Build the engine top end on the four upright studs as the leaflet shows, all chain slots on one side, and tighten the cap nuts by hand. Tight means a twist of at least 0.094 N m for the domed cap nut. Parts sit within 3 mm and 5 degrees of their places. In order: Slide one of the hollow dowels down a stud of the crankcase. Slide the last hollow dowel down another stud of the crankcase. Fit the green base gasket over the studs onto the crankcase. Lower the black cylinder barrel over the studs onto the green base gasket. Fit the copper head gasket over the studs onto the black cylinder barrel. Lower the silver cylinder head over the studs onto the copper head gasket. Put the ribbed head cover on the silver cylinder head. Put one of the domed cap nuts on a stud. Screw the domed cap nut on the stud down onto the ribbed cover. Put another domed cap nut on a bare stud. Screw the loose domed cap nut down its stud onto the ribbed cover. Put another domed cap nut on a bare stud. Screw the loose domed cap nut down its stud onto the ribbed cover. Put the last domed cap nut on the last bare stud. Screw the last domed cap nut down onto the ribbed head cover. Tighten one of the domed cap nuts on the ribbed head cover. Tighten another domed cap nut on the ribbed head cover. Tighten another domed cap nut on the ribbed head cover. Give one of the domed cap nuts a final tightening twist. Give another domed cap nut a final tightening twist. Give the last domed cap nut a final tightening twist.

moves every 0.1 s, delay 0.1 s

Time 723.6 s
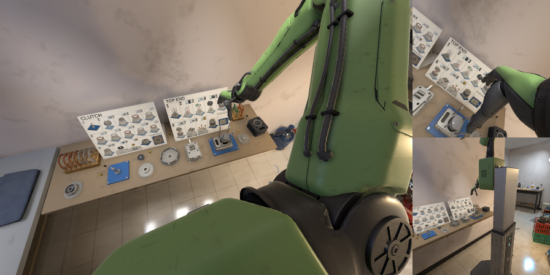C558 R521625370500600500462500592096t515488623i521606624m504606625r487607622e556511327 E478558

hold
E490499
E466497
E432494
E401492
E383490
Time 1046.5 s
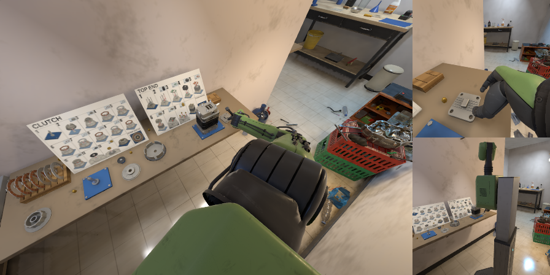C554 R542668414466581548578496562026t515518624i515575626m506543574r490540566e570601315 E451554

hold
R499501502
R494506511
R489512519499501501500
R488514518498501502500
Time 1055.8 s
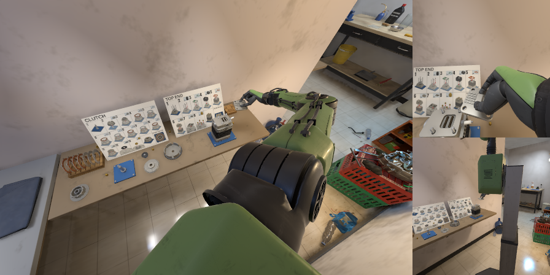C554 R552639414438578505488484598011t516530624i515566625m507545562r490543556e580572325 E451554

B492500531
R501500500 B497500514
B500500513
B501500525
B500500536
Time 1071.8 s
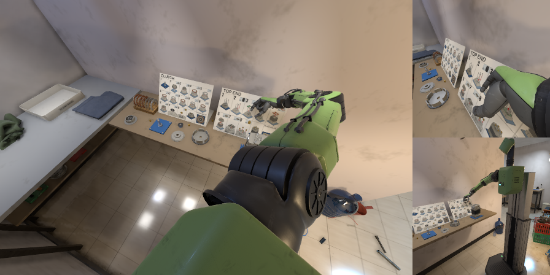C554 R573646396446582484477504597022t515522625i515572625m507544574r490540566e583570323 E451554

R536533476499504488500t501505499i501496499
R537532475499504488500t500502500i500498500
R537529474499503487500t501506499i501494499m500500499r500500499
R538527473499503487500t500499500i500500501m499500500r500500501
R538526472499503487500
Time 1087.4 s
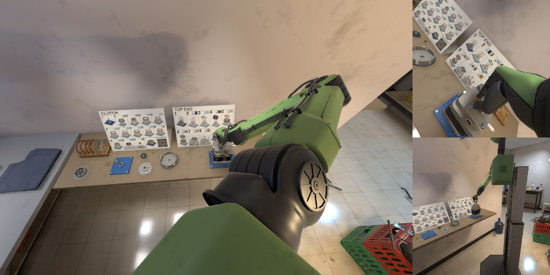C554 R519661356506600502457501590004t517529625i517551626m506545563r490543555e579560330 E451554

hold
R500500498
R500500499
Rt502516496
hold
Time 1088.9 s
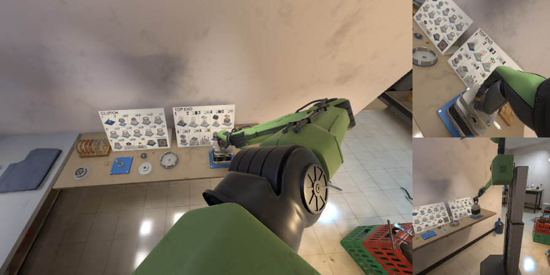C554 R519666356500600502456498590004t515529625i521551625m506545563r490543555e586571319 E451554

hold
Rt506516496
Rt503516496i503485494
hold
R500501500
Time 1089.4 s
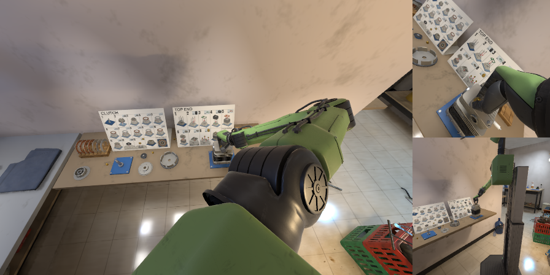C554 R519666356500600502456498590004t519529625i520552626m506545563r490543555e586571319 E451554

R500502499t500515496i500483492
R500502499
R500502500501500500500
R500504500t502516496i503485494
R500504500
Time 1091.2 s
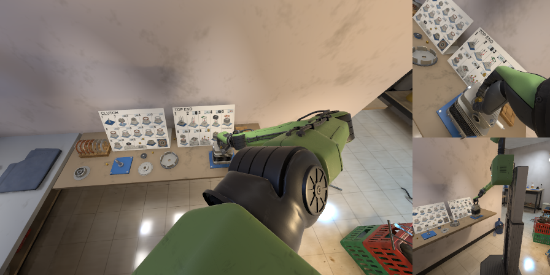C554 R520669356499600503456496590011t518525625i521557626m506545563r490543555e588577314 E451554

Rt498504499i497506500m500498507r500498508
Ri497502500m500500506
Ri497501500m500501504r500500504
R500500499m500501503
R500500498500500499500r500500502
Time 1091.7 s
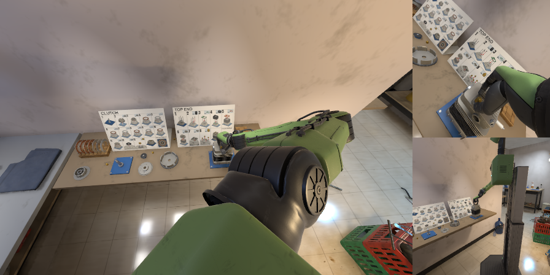C554 R520669356499600503456496590012t516528624i516565626m506543573r490541565e588577314 E451554

R500499497
R500499497500500499500
R501499498500500498500
R502500498
R503500500500500499500
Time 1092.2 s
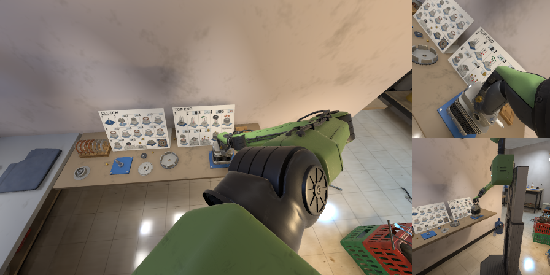C554 R520668355501600504456497590011t516528624i516565626m507543574r490541566e588577314 E451554

R504500503500500499500
R504499504499500499500
R504499503
R503500502
hold
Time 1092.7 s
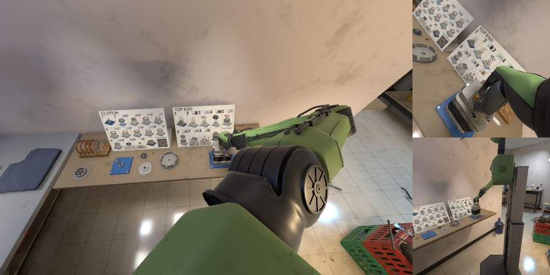C554 R522668356502600503456499590011t516528624i516565626m507543574r490541566e587573317 E451554

hold
hold
R500500501
hold
hold
hold
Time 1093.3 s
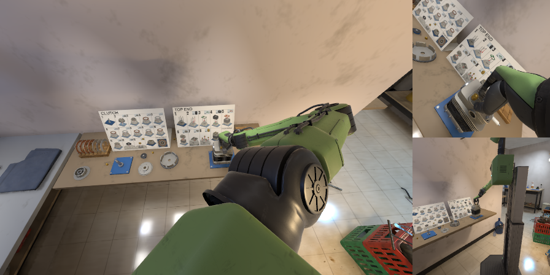C554 R522668356502600503456499590011t516528624i516565626m507543574r490541566e587573317 E451554

R495499506502500502500
R489499510504500503500
R484500501504500503500
R481500488503500501500t501502500
R487499479500500500500t505505500
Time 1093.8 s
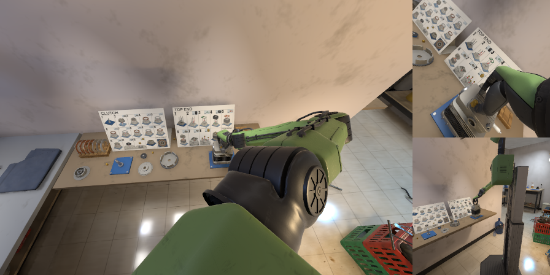C554 R517668356499600507456493590016t508523625i516565626m507543574r490541566e587583310 E451554

R499499478496500498500t509507500
R516500488495501496500t503504500
R523501500495501496500t501500500
R520501513t499499500
R514502522i499495499
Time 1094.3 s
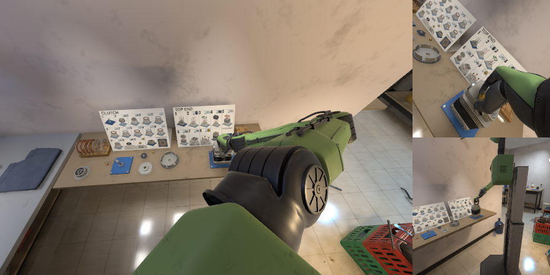C554 R523668352504600501456501590013t516530625i516570627m506543574r490541566e588572317 E451554

R498499519503499503500i499496499e498504501
R484499511506499505500e505528480
R478499497506500504500e506541469
R478500486
R487499479500500500500
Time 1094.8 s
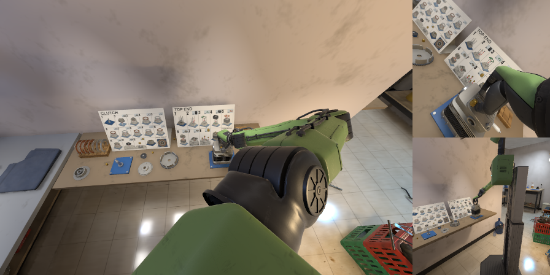C554 R518668358500600507456494590013t508526624i515565625m507543574r490541566e588583310 E451554

R499499479497500498500t509505499
R515500489495500496500t503503499
R523501500494500496500t500501500
R520501513
R514502522500501499500i500494499
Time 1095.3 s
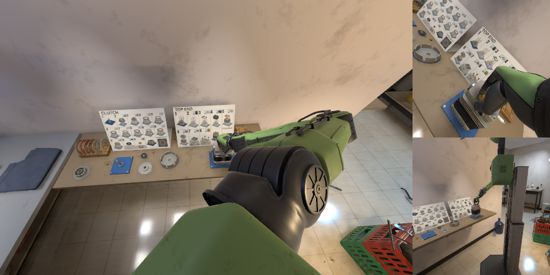C554 R523668352504600501456501590013t516529624i515570626m507543574r490541566e588571318 E451554

R499500519503500503500
R485499511506500505500i500499500
R477499498506500504500
R477499486
R486499479500500500500
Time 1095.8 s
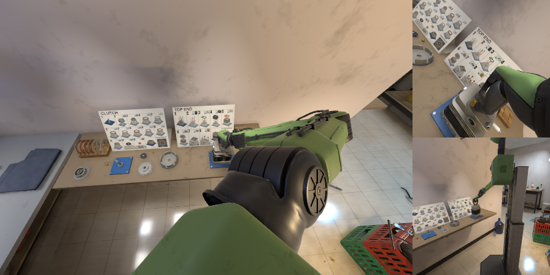C554 R518668358500600507456494590014t508526624i515565625m507543574r490541566e588583310 E451554

R500499479497500498500t509505500
R516500488495500496500
R523500500495500496500t501501500
R520501513t499500500
R515502522
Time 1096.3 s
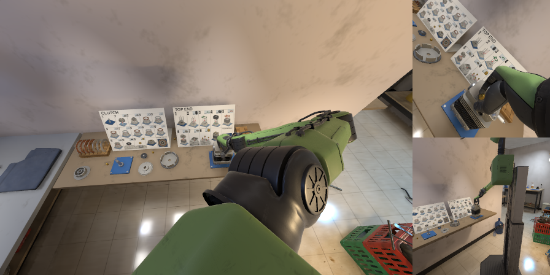C554 R523668352504600501456501590013t516529625i515570626m507543574r490541566e588572318 E451554

R499500519503500503500i500496499
R485499511506500505500i500499500
R477499498506500504500
R477499487
R486499479500500500500t505502500
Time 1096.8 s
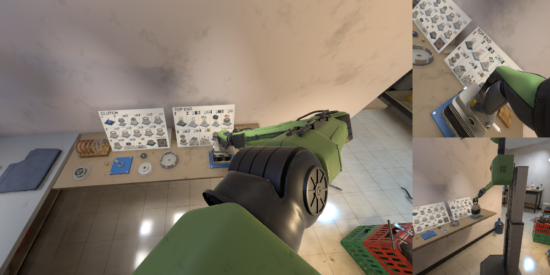C554 R518668358500600507456494590013t508526624i515565626m507543574r490541566e588583310 E451554

R499499479496500499500t510505500
R516501488495500496500
R523501500495500496500t500501500
R520500513
R514501522
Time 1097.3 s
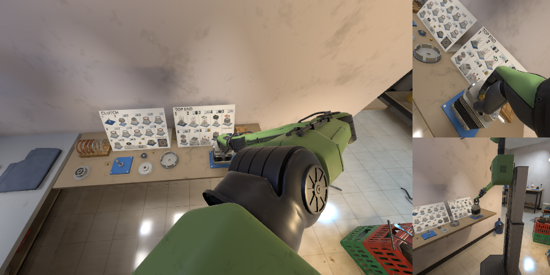C554 R523668352504600501456501590013t516529625i515570627m507543574r490541566e588572318 E451554

R499500519503500503500i500496499
R485499511506500504500
R477499498506500504500i500500499
R477500487i500501500
R486500479500500500500
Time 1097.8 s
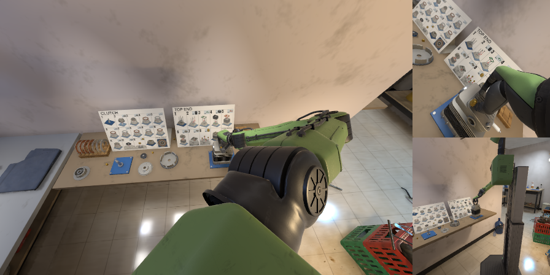C554 R517669357499600507456493590015t507525625i515564625m507544574r490541566e588583310 E451554

R499499478497500498500t510505499
R516500488495501496500t504503499
R523500500494500496500t501500500
R520500513
R514502522500501499500i499494499
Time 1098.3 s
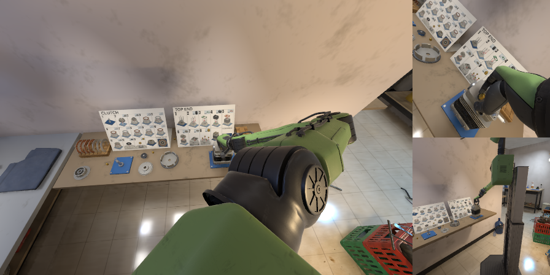C554 R523668352504600501456501590014t516529624i515571626m507544574r490541566e588571318 E451554

R498500519504500503500t499500500i500495499
R485499511506500505500i500498500
R477499498505500504500
R477500487503501502500i500501500
R486499480500500500500t505502500
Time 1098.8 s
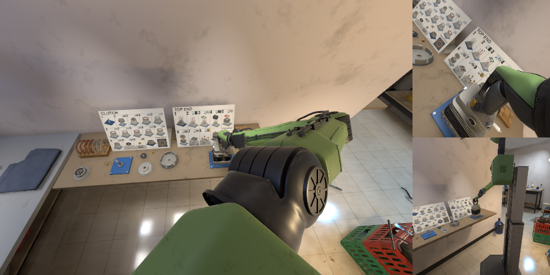C554 R518669358500600507457493590014t508526624i515564626m507543574r490541566e588583309 E451554

R500499479497499498500t509506500
R516500488495500496500
R523500500495500496500t501501500
R520501513t499500500
R514502521i499494499
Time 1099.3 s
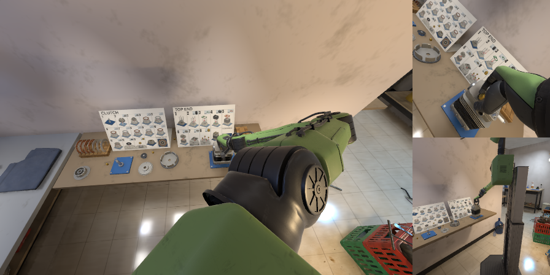C554 R523668352504600501456501590013t516529625i515570626m507544574r490541566e588572317 E451554

R498500519503500503500
R484499512506500505500
R477499498505501504500
R477499486503501501500i500501500
R486499479500500500500t506501500
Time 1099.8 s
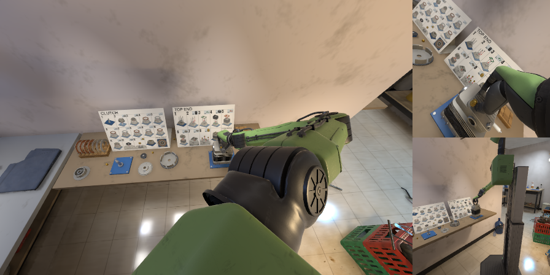C554 R518669358500600507457493590013t507527624i515564625m507543574r490541566e588584309 E451554

R499499479497499499500t510505500
R516500488495500496500
R523500500495500496500t500501500
R516501511i500499500
R509501517500500500500
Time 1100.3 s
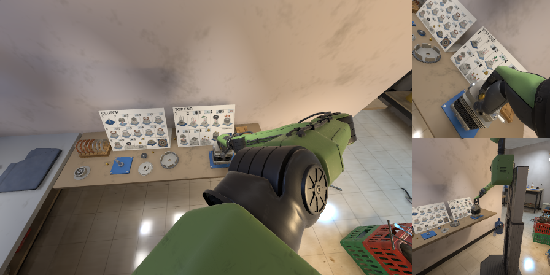C554 R523668352504600501456501590013t516529625i515570626m507544574r490541566e588573316 E451554

R503500512i500495499
R500499504i500499500
hold
R498500500500500500500
R499500500
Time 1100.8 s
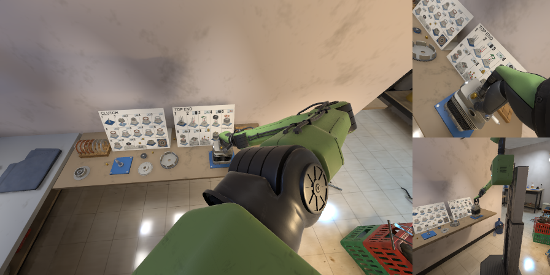C554 R523668356503600502456499590010t515529625i515565625m507543574r490541566e587572318 E451554

hold
R499500501
R494500506503500502500e502512492
R488499509505500503500
R483499500505500503500
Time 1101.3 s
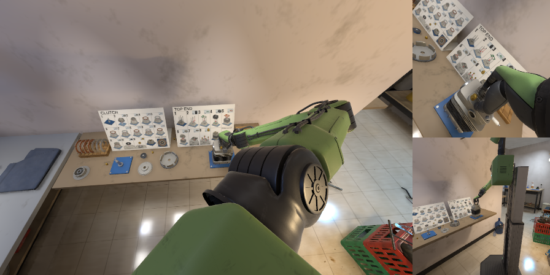C554 R521668358501600504456497590011t515529625i515565626m507543574r490541566e588577314 E451554

R481500488503501502500
R488500480499501500500
R500499479497500498500t509506499
R515500489495500496500t503503499
R523500501495500496500
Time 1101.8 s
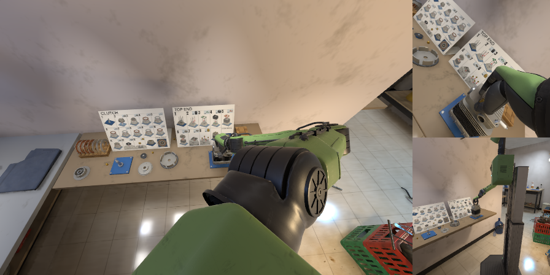C554 R518668351501600504456497590010t516529624i515565626m507543574r490541566e589579311 E451554

R520501513t499499500
R514502521
R498500519503500503500i500496499e499506499
R484499511506499505500i500499500e505530478
R477499497506500504500
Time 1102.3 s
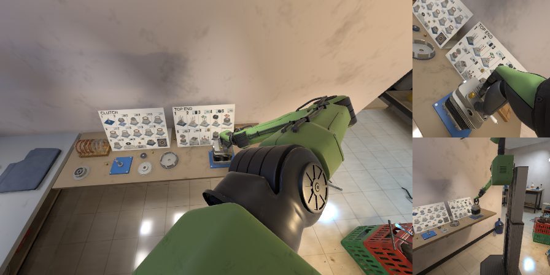C554 R522668358501600503456498590010t515529624i515564625m507543574r490541566e587575315 E451554

R478500486
R487499480500500500500
R500499480497500498500t508506500
R515500489495500496500t503503500
R523500500494500496500t500501500
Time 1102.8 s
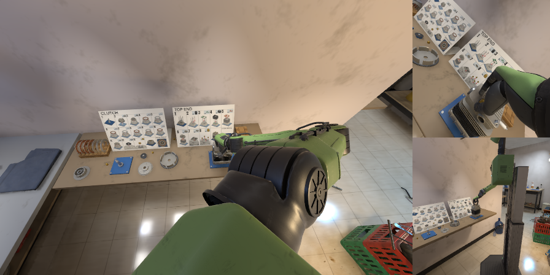C554 R518669351502600504456497590011t516529624i515565626m507543574r490541566e589580311 E451554

R520501513
R514502521500501500500
R498500518503500503500i500496499
R484498511506500504500i500499499
R477499498506500503500
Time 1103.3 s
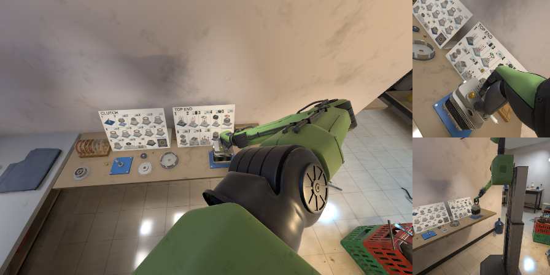C554 R522669358501600503456498590010t515529624i515564625m507543574r490541566e587576315 E451554

R477500487503501502500
R486499480499500500500t505502500
R500499479497500498500t509505500
R516501488495500496500
R523500500494500496500t500501500
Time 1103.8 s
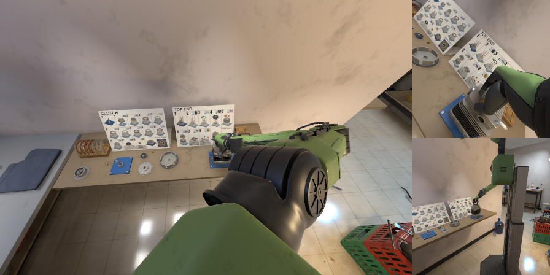C554 R518669351502600504457497590011t516528624i516564625m507544574r490541566e589580311 E451554

R520500513
R514502522500501499500
R498500519503500503500
R485499511506499504500
R477499498506500503500
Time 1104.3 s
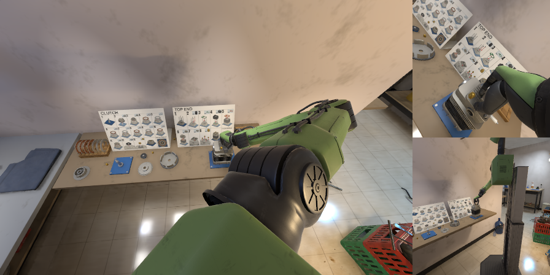C554 R522669358501600503456497590011t515529624i515565625m507543574r490541566e587576315 E451554

R477500487503501502500
R486500480499500501500t505502500
R500499479496500499500t510505500
R516500488495500496500t504503500
R523500500495500496500t500501500
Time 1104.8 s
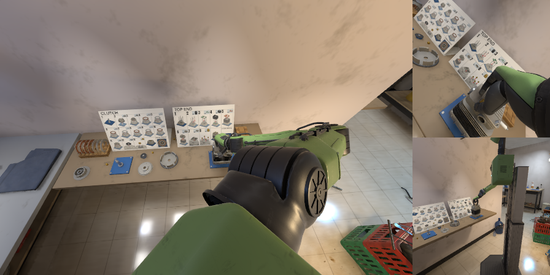C554 R518669351501600504456497590011t516529625i516565625m507543574r490541566e589580311 E451554

R520501513t499500500
R514502521500500499500
R498500519503500503500i499496500
R484498511506500504500i499499500
R477499498506500503500
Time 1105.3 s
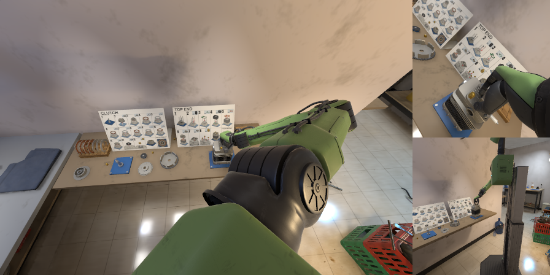C554 R522669358501600503456497590010t516529625i515565625m507543574r490541566e587576314 E451554

R477500487
R487499479499500500500
R499499478496500499500t511504500
R515500488495501497500
R523501500495500496500t501501500
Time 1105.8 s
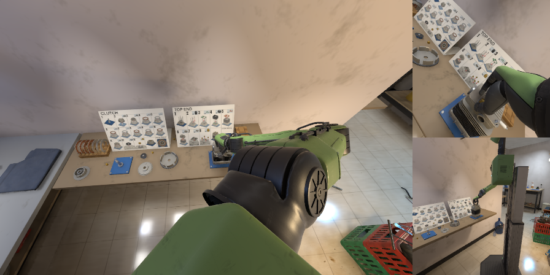C554 R518669351501600504456497590011t516529624i515564625m507543574r490541566e589580311 E451554

R520501513t499500500
R515502521500501499500i500494499
R499500519503500503500
R485499512506499504500i500499500
R477499498506500503500
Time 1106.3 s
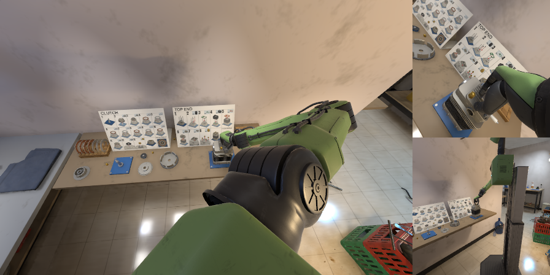C554 R522669358501600504456497590010t515529624i515565625m507543574r490541566e587576314 E451554

R477499487503501502500
R486499479499500501500
R499499478496500499500t512502501
R515500487495500496500t506503500
R522500499495500496500t501501500
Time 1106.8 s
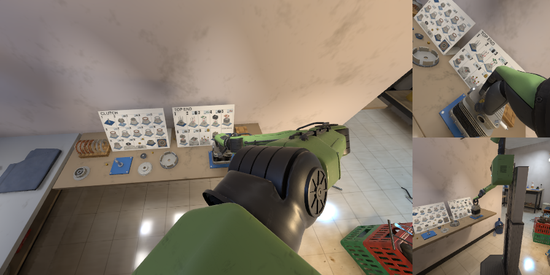C554 R518669351501600504456497590011t515528625i515565625m507543574r490541566e589580311 E451554

R516501511
R511502518500501500500t499500500
R504500512501500501500i500496499
R501499504i500499500
hold
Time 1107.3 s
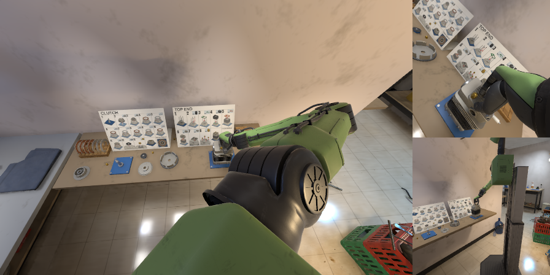C554 R523669356502600502456499590011t515529625i515565625m507543574r490541566e587573317 E451554

R498499500500500500500
hold
R500500500
hold
hold
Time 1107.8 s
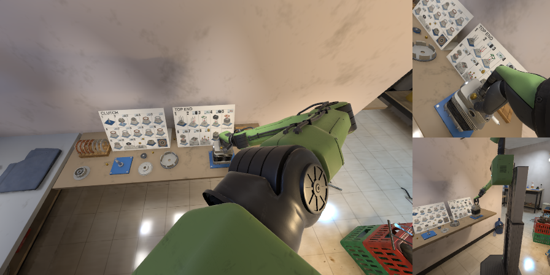C554 R523669356502600502456499590011t515529625i515565626m507543574r490541566e587572317 E451554

hold
hold
hold
R498501500501492499500
R496501499501483497500
